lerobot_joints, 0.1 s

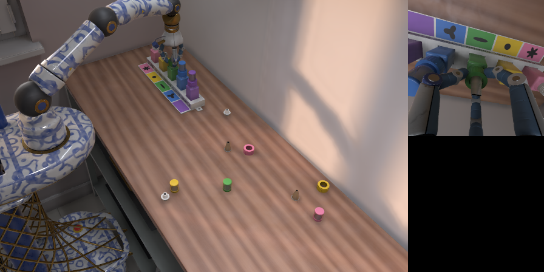R joints -15 58 3 49 -2 74 -56, 656 180 116, -1 1 -100, 28 96 1, 31, tips 0 -23 146, 21 12 146, -20 12 146. Torso joints 576. Base. Camera -39 -1178 1110, 39 62 -69, 85 -53 1
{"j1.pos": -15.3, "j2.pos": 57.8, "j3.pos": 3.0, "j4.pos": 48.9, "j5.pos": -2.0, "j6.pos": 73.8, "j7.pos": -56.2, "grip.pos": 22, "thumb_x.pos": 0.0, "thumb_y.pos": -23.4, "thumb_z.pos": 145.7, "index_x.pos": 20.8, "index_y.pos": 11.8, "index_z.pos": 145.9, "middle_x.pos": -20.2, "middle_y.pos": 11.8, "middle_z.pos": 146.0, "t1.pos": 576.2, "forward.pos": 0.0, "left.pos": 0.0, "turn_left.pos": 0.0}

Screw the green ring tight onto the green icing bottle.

{"j1.pos": -17.4, "j2.pos": 58.0, "j3.pos": -1.9, "j4.pos": 48.6, "j5.pos": 2.2, "j6.pos": 73.9, "j7.pos": -30.5, "grip.pos": 12, "thumb_x.pos": 0.0, "thumb_y.pos": -2.2, "thumb_z.pos": 135.6, "index_x.pos": -7.4, "index_y.pos": -4.4, "index_z.pos": 128.1, "middle_x.pos": 7.7, "middle_y.pos": -4.1, "middle_z.pos": 127.9, "t1.pos": 576.1, "forward.pos": 0.0, "left.pos": 0.0, "turn_left.pos": 0.0}
